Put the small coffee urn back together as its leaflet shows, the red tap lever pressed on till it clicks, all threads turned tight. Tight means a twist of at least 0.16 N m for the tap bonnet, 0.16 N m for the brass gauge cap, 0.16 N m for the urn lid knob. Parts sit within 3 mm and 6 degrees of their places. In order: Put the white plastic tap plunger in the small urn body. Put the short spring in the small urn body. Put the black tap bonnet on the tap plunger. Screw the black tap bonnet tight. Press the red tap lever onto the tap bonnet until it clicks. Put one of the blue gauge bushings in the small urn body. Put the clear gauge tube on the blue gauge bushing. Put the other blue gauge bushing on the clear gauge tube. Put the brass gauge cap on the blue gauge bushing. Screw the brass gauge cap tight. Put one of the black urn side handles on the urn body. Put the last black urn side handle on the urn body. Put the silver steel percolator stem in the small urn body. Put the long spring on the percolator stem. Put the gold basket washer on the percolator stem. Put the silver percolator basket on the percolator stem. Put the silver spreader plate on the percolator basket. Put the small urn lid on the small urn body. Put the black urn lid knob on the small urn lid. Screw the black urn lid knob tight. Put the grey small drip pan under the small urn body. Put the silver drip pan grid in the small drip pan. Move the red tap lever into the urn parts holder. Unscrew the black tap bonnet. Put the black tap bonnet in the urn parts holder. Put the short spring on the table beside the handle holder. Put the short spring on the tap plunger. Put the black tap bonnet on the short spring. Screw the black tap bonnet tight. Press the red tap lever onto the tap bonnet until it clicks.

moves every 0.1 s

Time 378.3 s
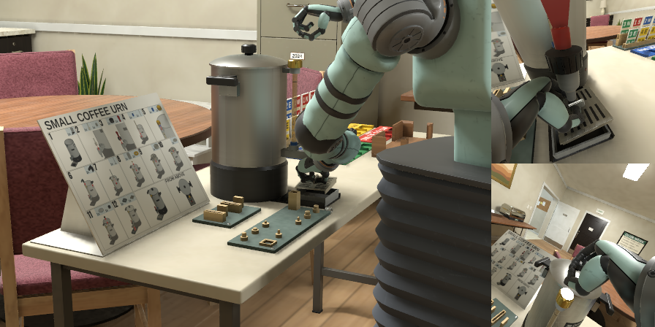C514 R532535709443579477419451533000t514533589i517543591m506537557e642543710 L543624709525579556592499460000t516470591i516455592m505462554e535570606

hold
L501497498
hold
L500498499
hold
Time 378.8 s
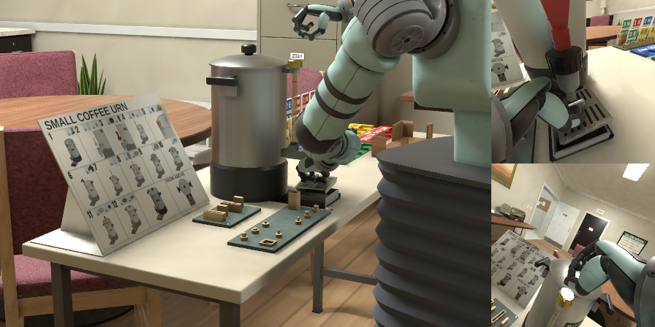C514 R532535709443579477419451533000t514533589i517542591m506537557e642543710 L543624709525579556592499460000t516470591i516455592m505462554e535570606

Lt499496498
L501499499500501500500
L501501498500504498500
L502503498500507496500
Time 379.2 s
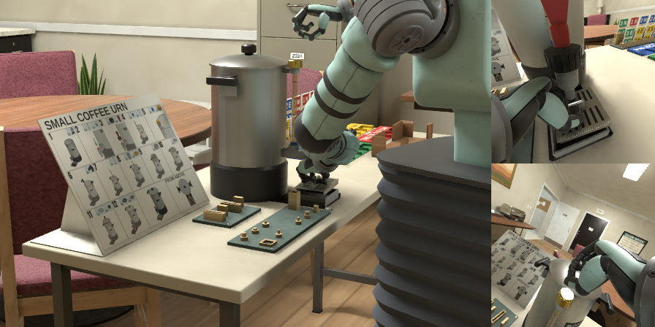C514 R532535709443579477419451533000t514533589i517543591m506537557e642543710 L544625709529578555590497456000t515470591i516455592m505462554e534570606

L501506498500505497500e494495503
L499508498e500497504
L500508499
L501507498
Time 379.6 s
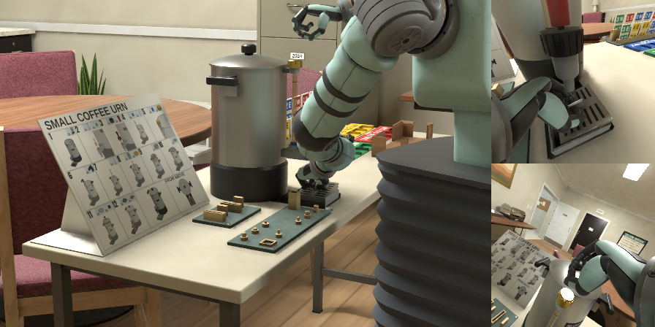C514 R532535709443579477419451533000t514533589i517542591m506537557e642543710 L544629709532578554589496454000t515470590i516455592m505462554e534569607

L500503499
L500502498
hold
hold
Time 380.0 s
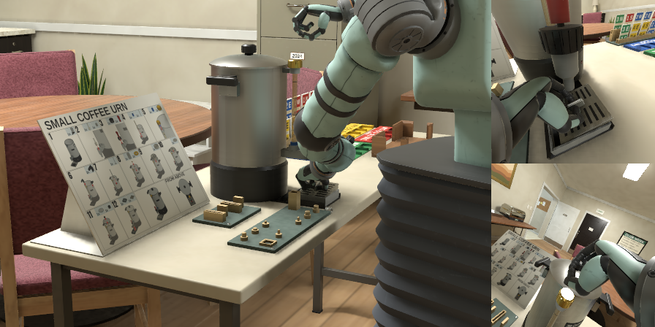C514 R532535709443579477419451533000t514533589i517542591m506537557e642543710 L544629709532578554589496454000t515470590i516455591m505462554e534569607

L500496499
L500490498
L500487499
L500487499
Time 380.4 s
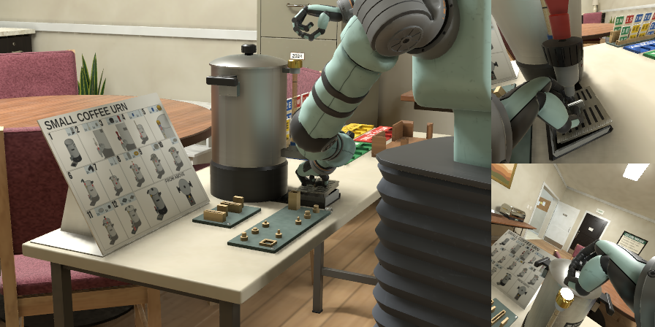C514 R532535709443579477419451533000t514533589i517543591m506537557e642543710 L544626709532578554589496454000t515470590i516455592m505462554e533569606

L501491498
L500496498
hold
L500498499
hold
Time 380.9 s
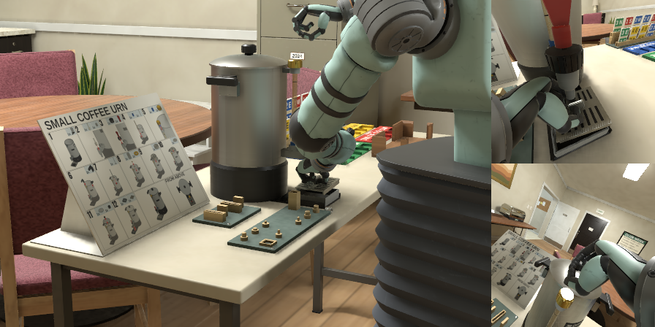C514 R532535709443579477419451533000t514533589i517542591m506537557e642543710 L544624709532578554589496454000t515470590i516455592m505462554e532569606

L500500499498499500500
L501503500496497500500
L501506500
L500507499499499500500
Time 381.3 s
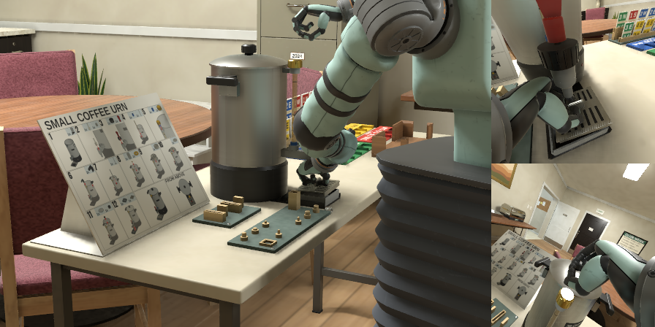C514 R532535709443579477419451533000t514533589i517543591m506537557e642543710 L544627710531580552590494456000t515470590i516455592m505462554e534568607

L499506498
L497505498
L497502498
L498501498
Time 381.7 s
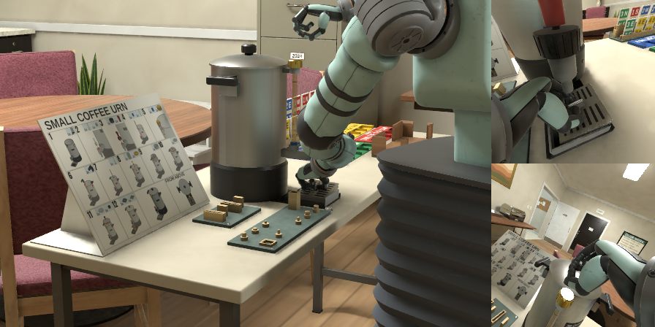C514 R532535709443579477419451533000t514533589i517542591m506537557e642543710 L544629709531580552590494457000t515470590i516455591m505462554e535568608

hold
hold
L499495499
L499489499e492497500
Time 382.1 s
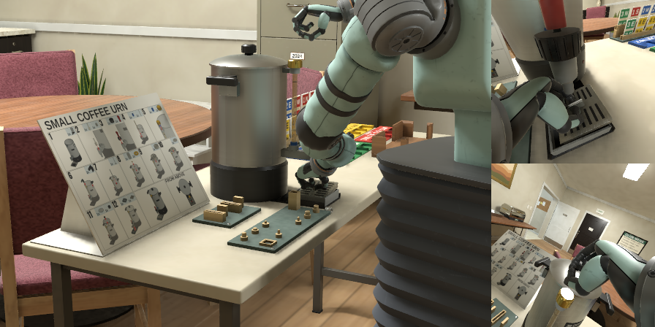C514 R532535709443579477419451533000t514533589i517542591m506537557e642543710 L544628709530580552590494457000t515470590i516455592m505462554e535569608

L499486499e491496500
L500487498
L500491498
hold
